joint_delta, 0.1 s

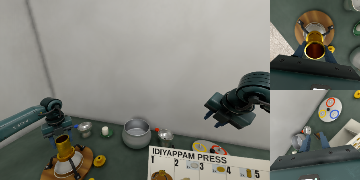R joints 79 66 -52 123 -110 100 101, 465 -310 335, 55 -11 -83, -69 -61 -38, 32. L joints 74 53 -67 81 -102 97 63, 527 356 168, 1 0 -100, 61 -79 1, 58. Torso joints 393. Base. Camera 123 -1 583, 94 -1 -33, -1 -100 0

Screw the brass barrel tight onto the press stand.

R500501500501500500500500 L510501486502502502229490 B500500500
